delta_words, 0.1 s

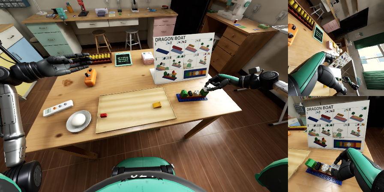R 384 422 389, -65 76 -7, -9 2 100, 6, tips 15 32 124, 15 63 125, 7 44 66, -10 41 59, -21 41 54. L -254 212 347, 99 -13 3, -2 -37 -93, 96, tips 15 12 123, 21 -106 124, 4 -106 125, -13 -107 122, -28 -104 102. Base. Head -2 44. Camera 511, 0 79 61, 100 0 0

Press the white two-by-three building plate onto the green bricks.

R down 2 close 3t500501499i500498499m500500500r500500500l500500499 L right 0 B500500500
